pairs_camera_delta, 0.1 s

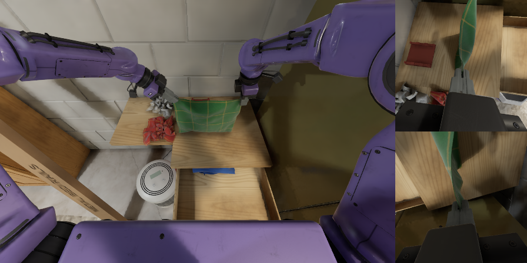R 196 -129 566, 14 43 89, 0 -90 43, 5. L -98 -137 553, 62 34 71, 0 90 -43, 2. Base. Head 0 54. Camera 1529, 0 -58 -81

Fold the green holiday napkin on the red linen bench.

R: position x=+0 y=+29 z=-3 rotation rx=-1.5 ry=+0.0 rz=+0.0 grip=-5 | L: position x=+0 y=+28 z=-4 rotation rx=-1.3 ry=+0.0 rz=+0.0 grip=-2 | base forward=+0 left=+0 turn_left=+0.0 | head pan=+0.0 tilt=-0.1
